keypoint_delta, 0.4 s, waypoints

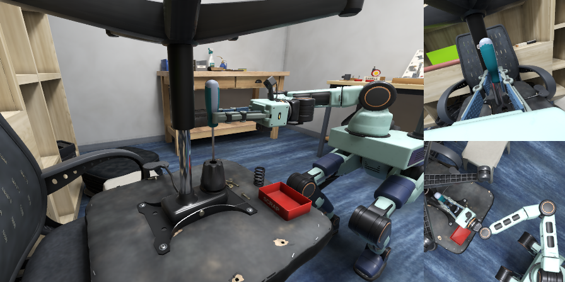R 15 106 488, -92 -1 -40, -40 -2 92, 21. Base. Camera 886, 0 33 94, 100 0 0

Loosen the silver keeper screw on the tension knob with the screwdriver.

R508498438462499633498500598 B500500500
